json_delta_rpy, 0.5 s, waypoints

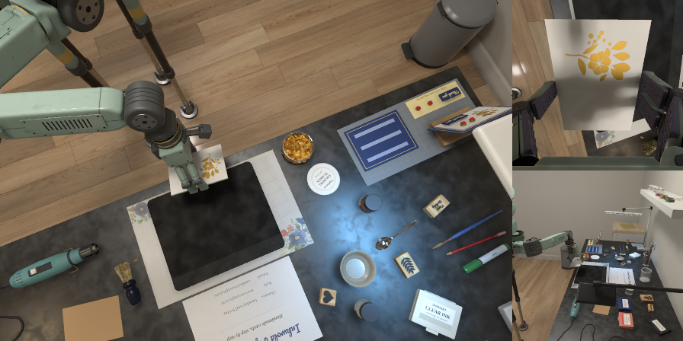R 677 21 113, 30 3 -95, 90 -35 27, 100. Base. Camera 926 38 886, -20 13 -97, 57 82 -1

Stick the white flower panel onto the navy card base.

{"arm": {"position": {"x": 0.1, "y": 0.1, "z": -0.1}, "grip": 0.80}, "base": {"forward": 20.7, "left": 35.0, "turn_left": 1.1}}
